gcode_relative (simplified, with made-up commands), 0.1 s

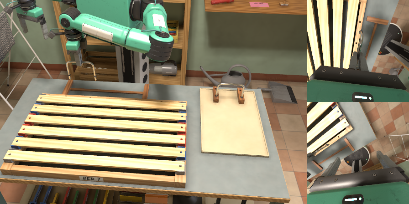R 487 -121 320, 0 0 -100, 0 -100 0, 110. L 486 103 232, 0 1 -100, -93 -38 0, 7. Base. Camera 1377 935 1012, -67 -35 -65, -46 89 0

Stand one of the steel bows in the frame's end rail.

T1 G91 G1 X0.0 Y-0.9 Z-0.1
T2 G91 G1 X4.3 Y-8.4 Z-16.0 A0.0 B0.0 C0.0 S0.3
